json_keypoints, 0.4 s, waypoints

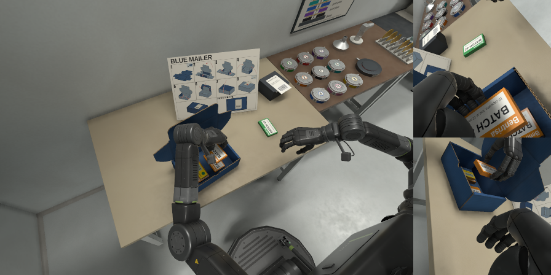R 404 -214 127, 11 13 -99, 63 76 17, 50, tips 15 14 124, 21 79 126, 4 79 125, -12 80 122, -28 82 110. L 570 44 124, 0 0 -100, -4 100 0, 50, tips 15 -14 124, 22 -79 125, 3 -79 125, -12 -78 122, -28 -76 109. Base. Camera 265 290 885, 42 -28 -86, -54 -84 1
{"right": {"points": [390.2, -230.0, 244.8, 381.5, -240.7, 120.6, 425.6, -188.0, 132.6], "thumb": [15.3, 14.3, 124.4], "index": [21.5, 79.0, 125.7], "middle": [4.4, 79.1, 124.9], "ring": [-12.4, 79.8, 121.8], "little": [-27.7, 81.8, 109.5]}, "left": {"points": [570.6, 43.8, 243.9, 569.0, 79.1, 124.0, 571.6, 9.0, 123.8], "thumb": [14.9, -13.7, 124.2], "index": [21.8, -78.8, 125.2], "middle": [3.5, -78.9, 125.0], "ring": [-12.4, -78.3, 121.6], "little": [-27.9, -76.1, 109.4]}, "base": [0.0, 0.0, 0.000]}

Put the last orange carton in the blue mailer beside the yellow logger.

{"right": {"points": [390.0, -229.7, 245.0, 381.5, -240.5, 120.8, 425.5, -187.9, 132.7], "thumb": [15.4, 14.4, 124.4], "index": [21.4, 79.0, 125.7], "middle": [4.4, 78.7, 124.9], "ring": [-12.4, 79.9, 121.8], "little": [-27.8, 82.0, 109.5]}, "left": {"points": [572.0, 44.2, 218.8, 570.6, 72.3, 98.9, 572.7, 16.7, 98.8], "thumb": [14.9, -25.6, 123.1], "index": [21.8, -73.7, 124.8], "middle": [3.5, -76.8, 125.1], "ring": [-12.2, -76.3, 121.3], "little": [-27.9, -76.0, 109.4]}}
